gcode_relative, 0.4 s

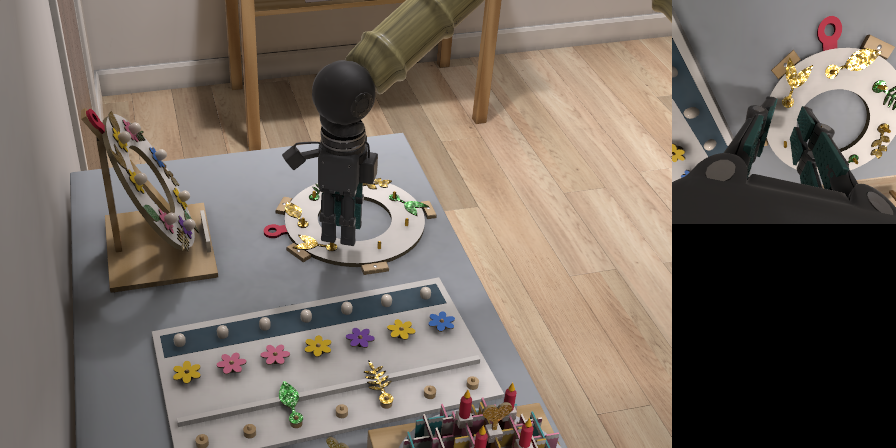R 721 -298 59, 0 -1 -100, -13 -99 1, 30. Camera 617 842 961, 8 -78 -62, -99 -11 1

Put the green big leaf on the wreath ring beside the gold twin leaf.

G91 G1 X2.6 Y55.7 Z32.1 A-0.2 B-0.2 C-6.1 S30.4
